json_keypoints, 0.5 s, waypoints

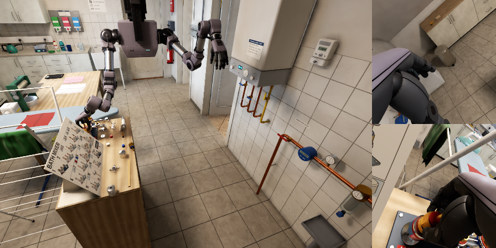R 496 -432 108, 1 0 -100, -20 -98 0, 23, tips 14 25 124, 22 62 125, 5 64 125, -12 43 56, -28 40 51. L 593 425 530, 0 0 -100, -100 0 0, 96, tips 15 12 123, 26 -105 124, 5 -106 125, -16 -106 122, -40 -102 103. Base. Camera 1602 -21 831, -80 22 -57, 25 97 3
{"right": {"points": [494.7, -431.9, 227.9, 500.3, -410.8, 108.0, 491.7, -452.9, 107.9], "thumb": [14.3, 25.4, 124.2], "index": [21.8, 62.3, 124.7], "middle": [5.0, 64.4, 125.1], "ring": [-11.8, 43.0, 55.5], "little": [-27.8, 40.2, 50.8]}, "left": {"points": [592.6, 424.7, 649.9, 534.7, 424.8, 529.9, 650.7, 424.8, 530.0], "thumb": [15.0, 12.0, 123.1], "index": [25.9, -105.4, 124.4], "middle": [5.0, -106.2, 125.3], "ring": [-16.1, -106.3, 121.7], "little": [-39.7, -102.0, 103.2]}, "base": [0.0, 0.0, 0.000]}

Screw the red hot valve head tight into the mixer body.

{"right": {"points": [493.9, -433.5, 227.6, 505.2, -424.8, 107.7, 482.8, -441.5, 107.6], "thumb": [16.1, 41.2, 120.1], "index": [21.8, 57.9, 123.7], "middle": [5.0, 57.1, 122.5], "ring": [-11.6, 42.2, 56.2], "little": [-27.2, 38.8, 52.4]}, "left": {"points": [592.4, 424.5, 649.5, 534.4, 424.4, 529.5, 650.4, 424.5, 529.5]}, "base": [0.1, 0.0, 0.000]}
